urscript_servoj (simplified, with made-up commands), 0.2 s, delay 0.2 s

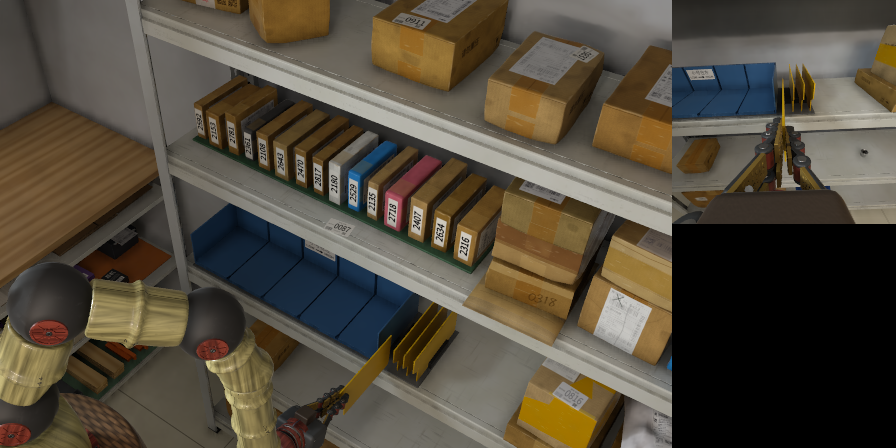R joints 42 27 77 75 -43 -68 1, 564 -242 105, 94 1 -35, 1 -100 0, 2. Torso joints 394. Base. Camera -233 -796 1483, 61 43 -67, 58 -81 0
servoj([0.7327, 0.4670, 1.3383, 1.3033, -0.7514, -1.1910, 0.0237])
rq_move(251)
set_torso([0.394])
set_base([0.000, 0.000, 0.0000])

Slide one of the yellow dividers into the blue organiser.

servoj([0.6075, 0.3864, 1.4384, 1.4206, -0.6003, -1.3041, -0.0627])
rq_move(255)
set_base([0.000, 0.000, -0.0003])
